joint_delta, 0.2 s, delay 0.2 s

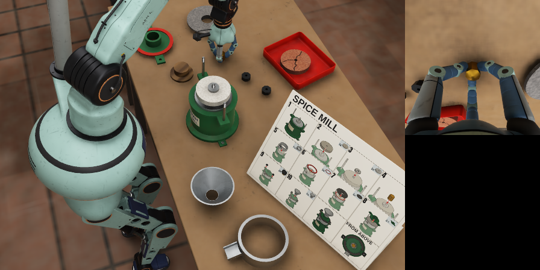R joints -28 42 102 -8 30 -25, 420 245 18, 0 0 -100, 50 86 0, 21, tips 0 -18 146, 16 10 147, -17 9 146. Torso joints 269. Base. Camera -63 -894 1275, 20 54 -82, 94 -34 0

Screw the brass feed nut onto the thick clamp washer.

R499429521510549467485t500513494i482489490m517492491 B500500500
